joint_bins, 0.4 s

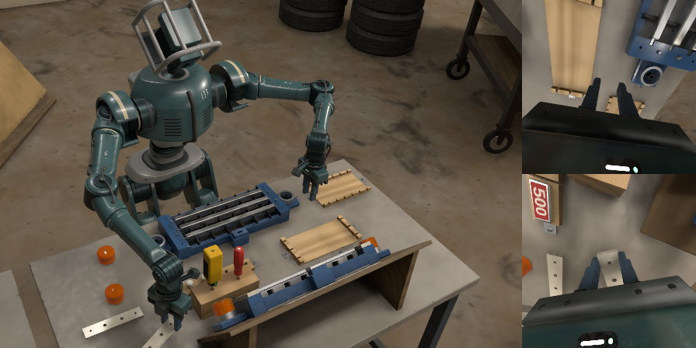R joints 85 35 -99 46 -84 78 78, 608 -353 61, 0 1 -100, 92 38 0, 33. L joints 87 55 -89 103 88 -89 -48, 460 263 132, 0 0 -100, -99 10 0, 30. Torso joints 441. Base. Camera 1432 -777 1296, -60 51 -61, 60 80 7

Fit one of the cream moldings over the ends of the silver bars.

135 150 128 165 123 131 86 0 128 128 128 128 128 128 128 70 128 128 128 128
